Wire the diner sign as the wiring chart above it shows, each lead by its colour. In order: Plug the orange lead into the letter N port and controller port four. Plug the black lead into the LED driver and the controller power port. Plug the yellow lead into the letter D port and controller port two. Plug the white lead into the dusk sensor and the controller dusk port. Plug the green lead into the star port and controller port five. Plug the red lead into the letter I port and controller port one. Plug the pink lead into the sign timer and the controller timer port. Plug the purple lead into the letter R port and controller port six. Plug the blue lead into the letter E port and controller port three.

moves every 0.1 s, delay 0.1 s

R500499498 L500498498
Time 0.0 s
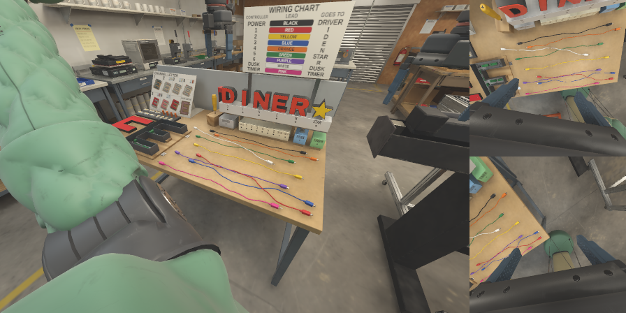C539 R601534333500600500566500425110e659499222 L485520428500600500566500425110e382479353 E549538

B499503505
B496509517
B492517533
B488524547
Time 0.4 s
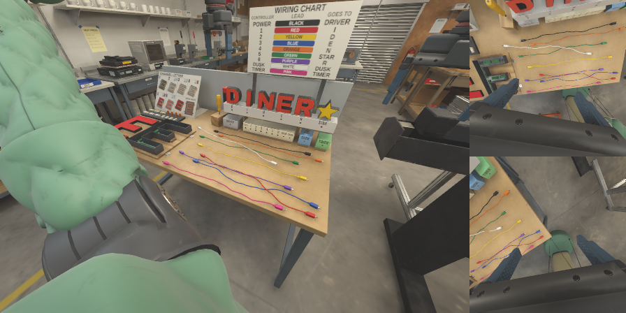C538 R600535333499600500566500425110e657499224 L484520428499600500566500425110e379479354 E549538

B484531559
B482534566
B481535569
L502497496 B482534567
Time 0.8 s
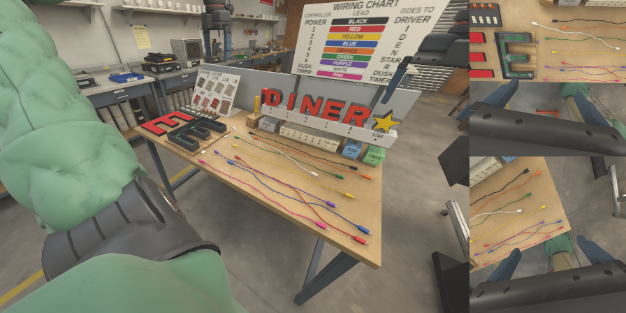C539 R600534333500600499566499425110e659499222 L484521428500600499566499425110e382479352 E549538

B484531561
B487525549
B490519536
B495510518
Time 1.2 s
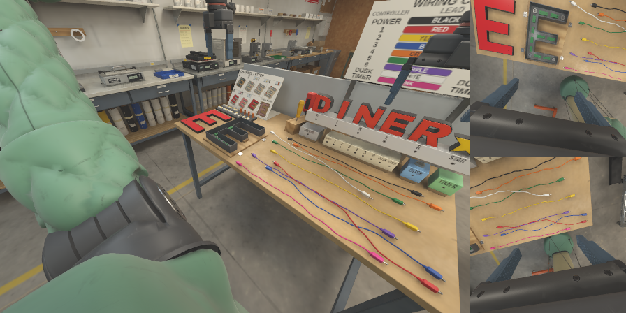C539 R602534332500600500566499425110e661499221 L485520427500600500566499425110e384478353 E549538

hold
hold
hold
hold
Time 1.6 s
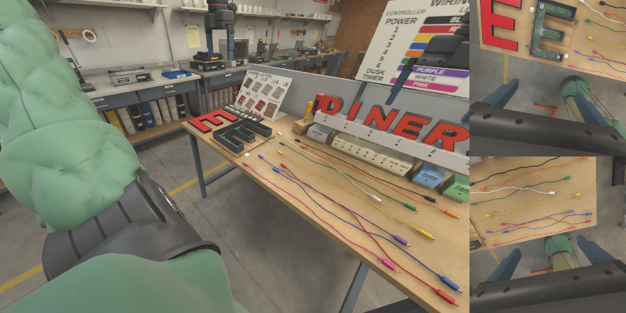C539 R601535332500600500566500425110e659499222 L485520427500600500566500425110e382478354 E549538

hold
hold
hold
hold
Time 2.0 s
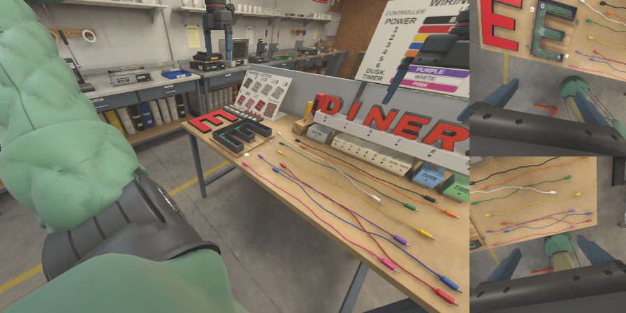C539 R601534333500600500566500425110e660499222 L485520428500600500566500425110e382479353 E549538

hold
hold
E496500
E477500
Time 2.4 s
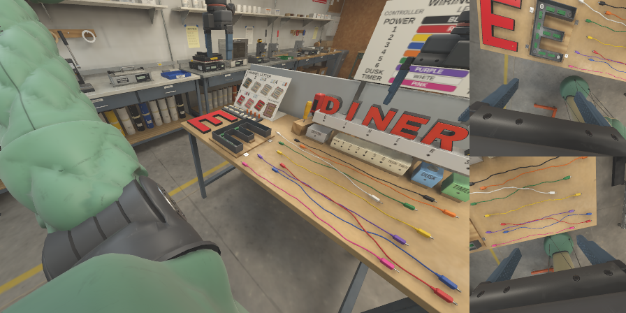C539 R600534333500600500566500425110e659499223 L484520428500600500566500425110e381479353 E548538

E445500
E411500
E387500
E381499
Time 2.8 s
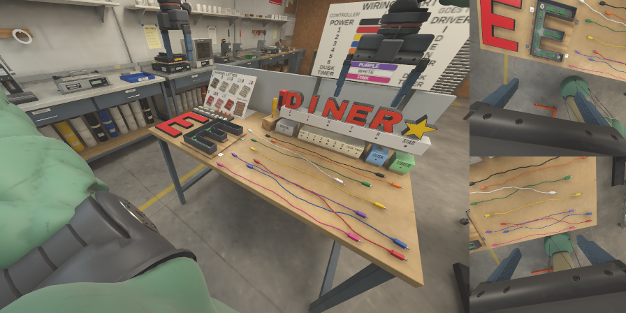C539 R565534358500600500586500448110e654499271 L425520414500600500586500448110e350479312 E531538

E393499
E423500
hold
hold
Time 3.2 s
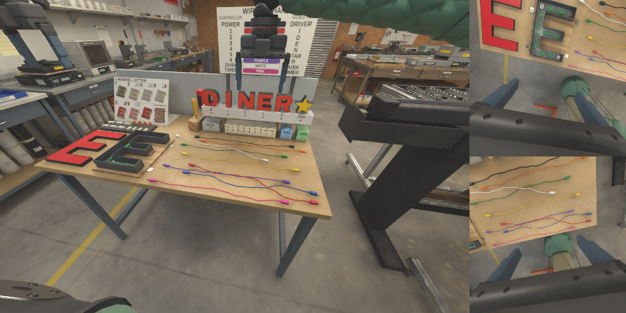C539 R512534373500600500599500484110e627499325 L362520373500600500599500484110e329479251 E509538

hold
hold
hold
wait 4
L500499500502501501500
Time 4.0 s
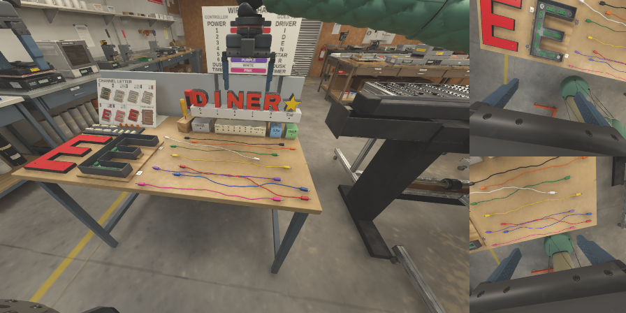C539 R509534374500600500599500486110e625499328 L359520370500600500599500486110e329479247 E508538

L499499501503502501500
L499499501504503501500
L498499502505504501500
L497498504506504502500
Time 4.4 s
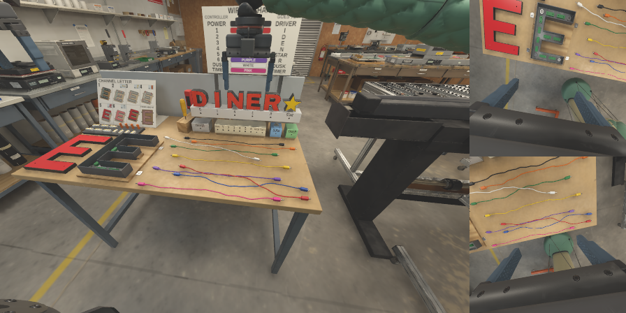C539 R509534374500600500599500486110e625499328 L358521372499600505598502481110e327481246 E508538

L497498505507505503500
L498498506509506503500e496507501
L497498507510507504500
L497496508511508505500
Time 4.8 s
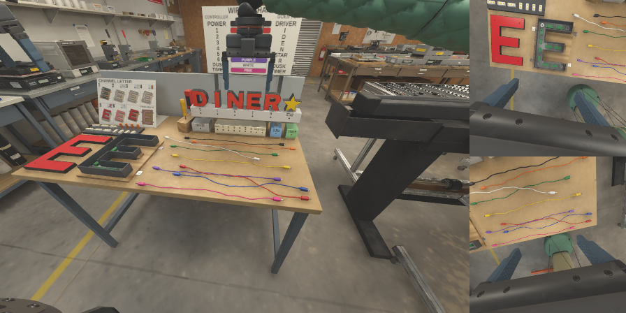C539 R509534374500600500599500486110e625499328 L356520375495598518596509474110e325485244 E508538

L498495509512509505500
L498494511513510505500
L499493512514511506500
L500490513515512508500e492515500
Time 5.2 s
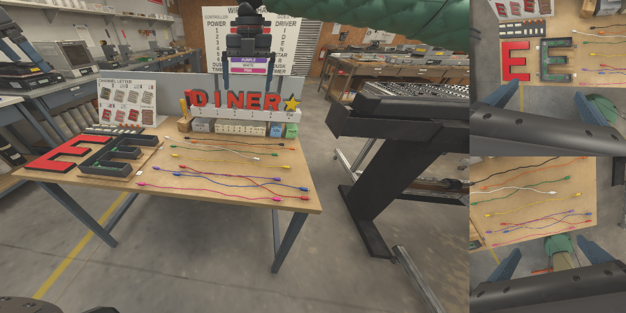C539 R509534374500600500599500486110e625499328 L355519380492593537590523463110e321492242 E508538

L502487513516513509500e492516500
L504485513517513509500e491519500
L506482513518514510500e490522502
L509478514519515512500
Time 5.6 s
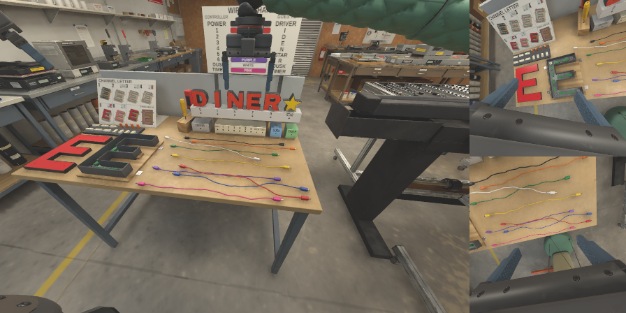C539 R509534374500600500599500486110e625499328 L356513387490579560577545454110e317500239 E508538

L511475513520515513500
L515473511521516514500
L518469509522516514500
L521464507523516516500
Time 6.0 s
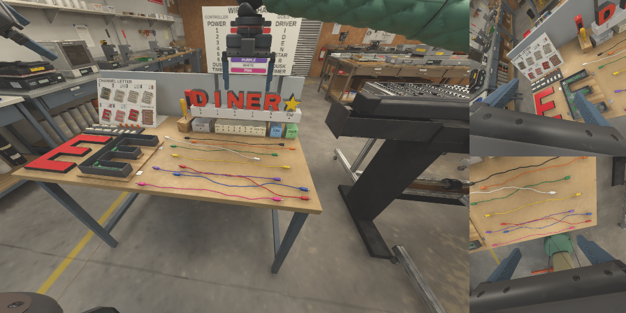C539 R509534374500600500599500486110e625499328 L361502393493555583554572457110e313510238 E508538

L524463505524515517500e490530510
L526462503525515517500
L528463502527515516500
L529464501528514516500
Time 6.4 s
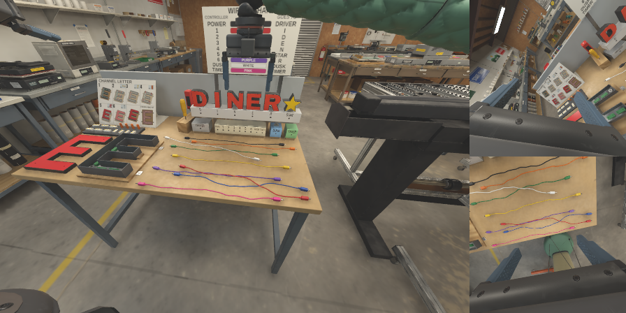C539 R509534374500600500599500486110e625499328 L372487395504521598526594479110e310521240 E508538

L530469501528514515500
L531477502526514513500e495529520
L532488503524515511500e496527520
L533498503522516510500e497527521
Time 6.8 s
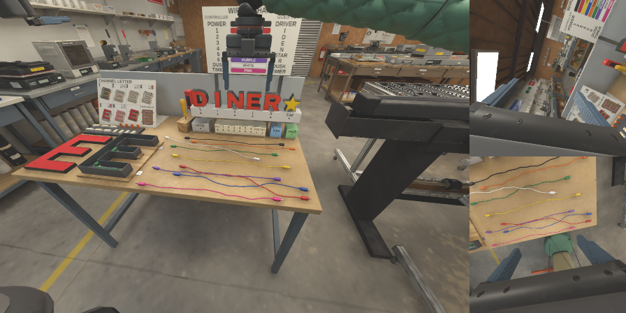C539 R509534374500600500599500486110e625499328 L384478396523486596505599513110e307532246 E508538

L536507501519517510500e498527523
L540515499517519512500e498525522
L545522495515520514500
L550528490514520516500
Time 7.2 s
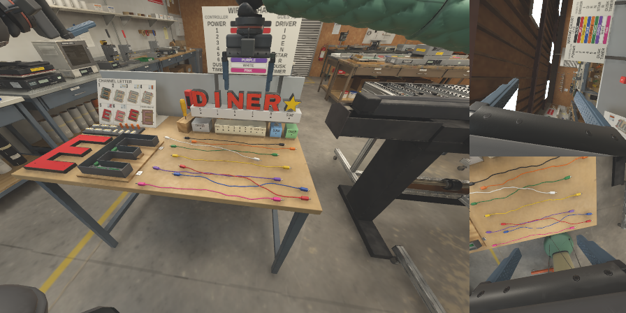C539 R509534374500600500599500486110e625499328 L401484396551470581495593537110e307542253 E508538

L556533484515521519500e501523527
L558538478515521522500e502519527
L560544474516522525500e504518528
L559546470518521527500
